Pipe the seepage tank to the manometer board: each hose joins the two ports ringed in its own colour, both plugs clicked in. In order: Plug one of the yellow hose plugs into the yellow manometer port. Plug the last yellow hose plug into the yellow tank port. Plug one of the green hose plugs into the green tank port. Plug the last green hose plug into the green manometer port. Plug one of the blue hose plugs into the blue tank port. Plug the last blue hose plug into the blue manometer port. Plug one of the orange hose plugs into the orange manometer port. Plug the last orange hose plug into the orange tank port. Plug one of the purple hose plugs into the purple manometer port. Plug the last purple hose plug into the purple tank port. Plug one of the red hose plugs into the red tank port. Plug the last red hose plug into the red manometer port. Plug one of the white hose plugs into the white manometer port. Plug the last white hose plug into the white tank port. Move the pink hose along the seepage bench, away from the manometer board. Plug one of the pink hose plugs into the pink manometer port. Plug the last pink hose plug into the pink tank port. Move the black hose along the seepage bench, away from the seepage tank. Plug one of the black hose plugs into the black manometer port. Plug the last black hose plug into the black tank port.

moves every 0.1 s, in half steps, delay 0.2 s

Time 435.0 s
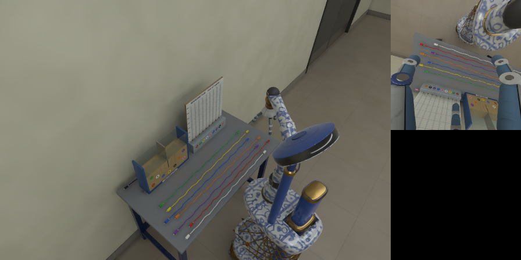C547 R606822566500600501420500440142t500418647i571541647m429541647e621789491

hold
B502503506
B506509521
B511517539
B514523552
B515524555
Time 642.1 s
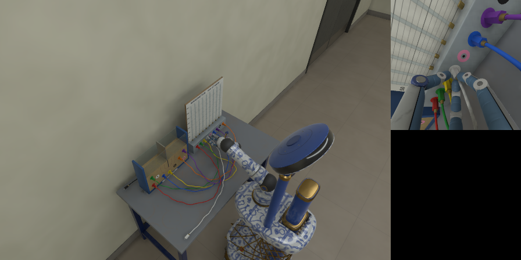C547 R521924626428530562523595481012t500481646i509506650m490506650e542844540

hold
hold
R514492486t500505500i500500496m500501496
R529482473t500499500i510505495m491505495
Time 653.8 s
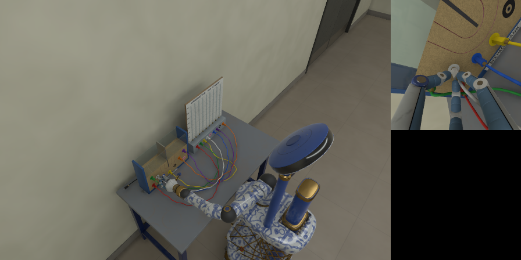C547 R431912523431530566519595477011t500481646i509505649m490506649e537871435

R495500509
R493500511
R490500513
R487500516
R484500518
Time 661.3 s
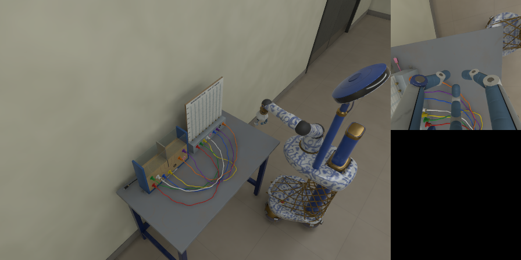C547 R617890639495597524517524404027t500479646i519511646m482511647e663820556

B499484500
B499489500
B500494500
B502494500
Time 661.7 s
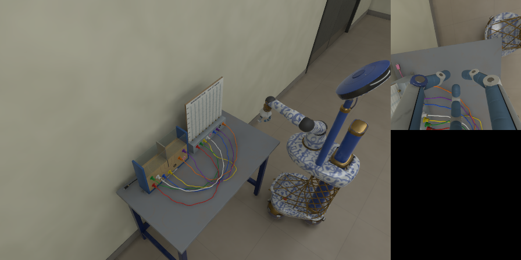C547 R623890645495597524517524404027t500479646i519511646m482511647e668820561

B507486500
B513472500
B519460500
B523452500
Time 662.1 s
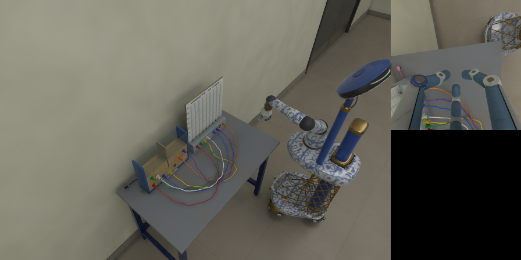C547 R624890647496597524517525405027t500479646i519511646m482511647e669820564

B525449501
B525449501
B522454500
B518463500
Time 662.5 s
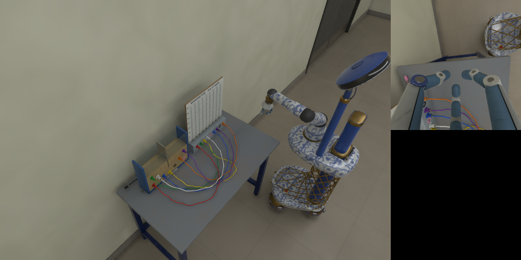C547 R630890668496597524517524405027t500479646i519511646m482511647e675820584

B512476500
B505490500
B504497500
B508498500
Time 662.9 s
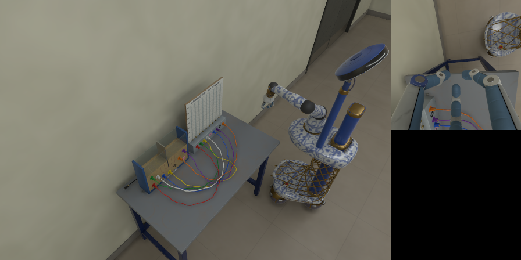C547 R635890686495597524517524404027t500479646i519511646m482511647e680820601

B516495500
B523492500
B528490501
B533489501
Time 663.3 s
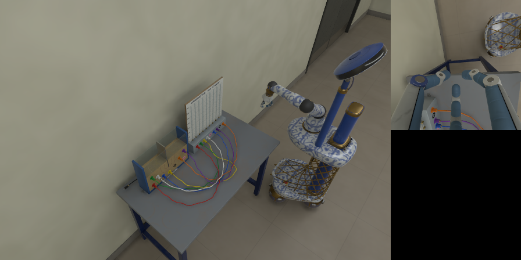C547 R633890690495597524517524405027t500479646i519511646m482511647e677820607

B538488500
B542486500
B544485500
B546484500
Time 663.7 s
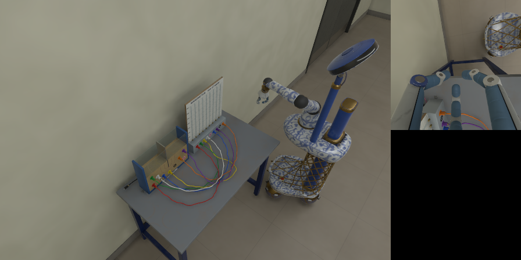C547 R626890701495597524517525405027t500479646i519511646m482511647e671820617

B548484500
B547484500
B546485501
B544485501
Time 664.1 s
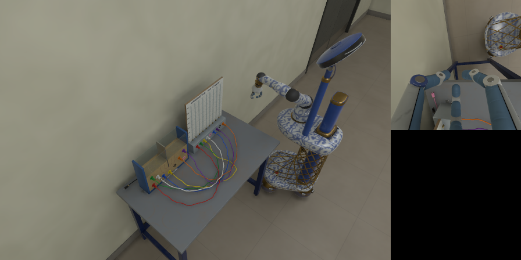C547 R616890719495597524517524405027t500479646i519511646m482511647e661820635

B541486500
B537488500
B533489500
B527491500
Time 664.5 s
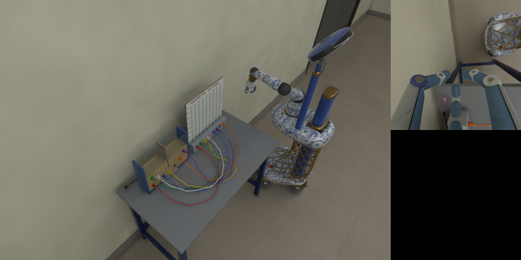C547 R606890737495597524517524405027t500479646i519511646m482511647e651820652

B521493500
B515495500
B508497500
hold
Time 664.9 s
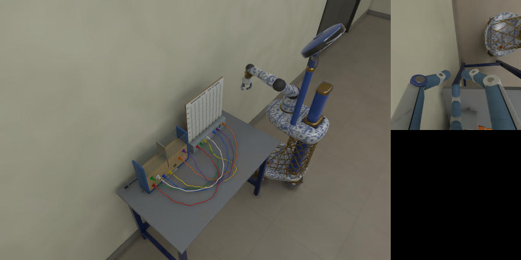C547 R599890748495597524517524404027t500479646i519511646m482511647e644820665

hold
hold
hold
Rt500491500i498499500m502499500
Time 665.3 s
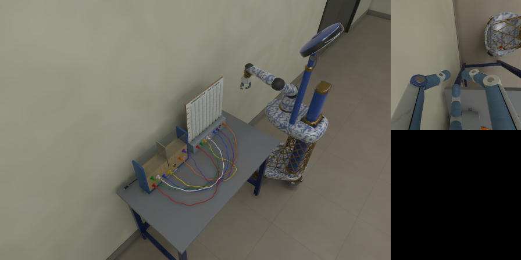C547 R598890749495597524517524405027t500479646i519511646m482511647e644820665

Rt500471500
Rt500460502
Rt500466500
Rt500468495
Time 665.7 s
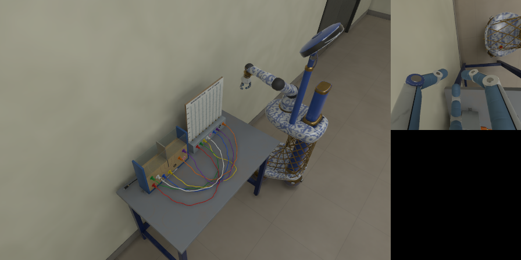C547 R598890749495597524517524405033t500467647i517510646m483510647e644820665

Rt500469491
Rt500475492
Rt500483493
Rt500487494
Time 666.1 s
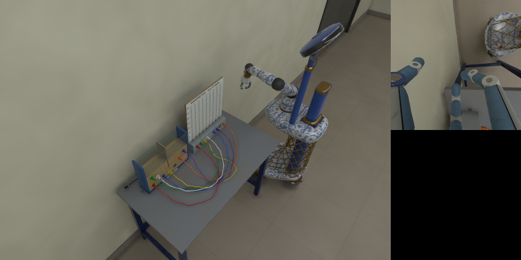C547 R598890749495597524517524405063t500421644i517510646m484510647e644820665

Rt500489495
Rt500491495
Rt500491494
R497502497t500491493
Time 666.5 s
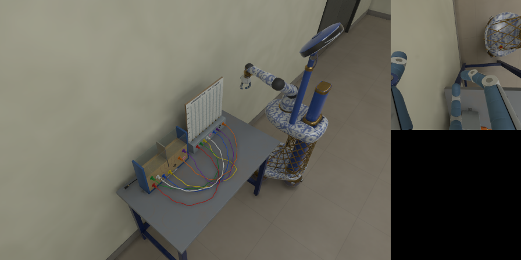C547 R598890749495597524517524405078t500398634i517510646m484510647e644820665

R481512487497508500500t500493494
R461524472493518501500t500496496
R444536461491526502500
R432544453488532505500t500497498
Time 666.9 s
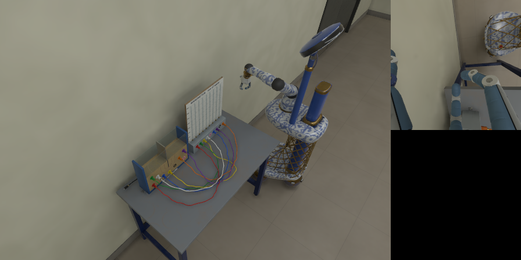C547 R597891748496597523515524404084t500389628i517510646m484510647e643821665

R421550449485538504500
R415552448484542506500
R414552450482546507500t500501500
R415550451481546508500t500501501
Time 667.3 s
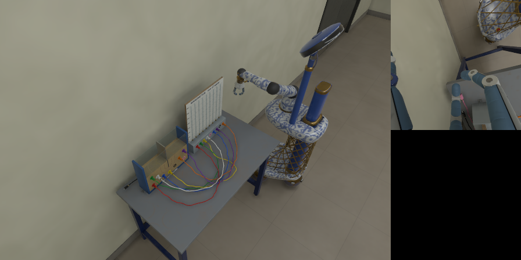C547 R580901737499599515488515402086t500386626i517510646m484510647e632833666

R415550454479542509500
R414552457479538509500t500499500
R420550460481534508500
R428546467484528508500t500501500
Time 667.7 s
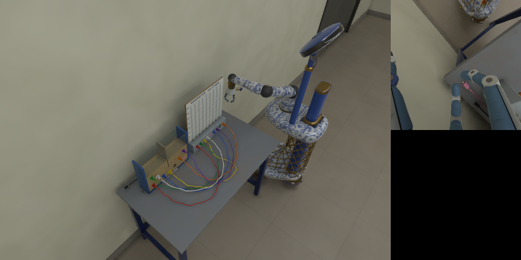C547 R562912726498600502457501410085t500387627i517510646m484510647e623842672

R439540473485524507500t500502501
R446534480490520506500t500501500
R456526485491516505500t500498499
R467520486494512505500
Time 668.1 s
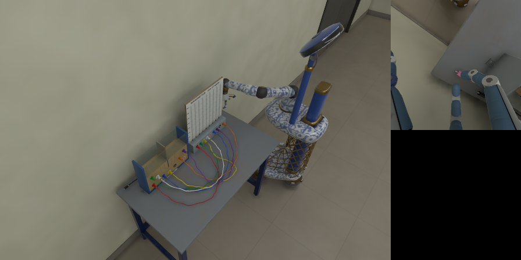C547 R547921720494600493440490421084t500389628i517510646m484510647e617850678

R481510493495508504500t500499499
R492504496t500502501
Rt500501501
Rt500499499
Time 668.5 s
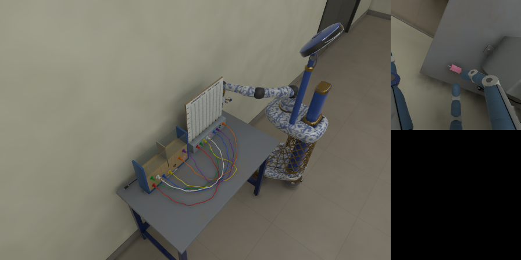C547 R541925717491599489434486426085t500387626i517510646m484510647e615852681

R500500500t500499499
hold
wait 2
R491522492
R483544486
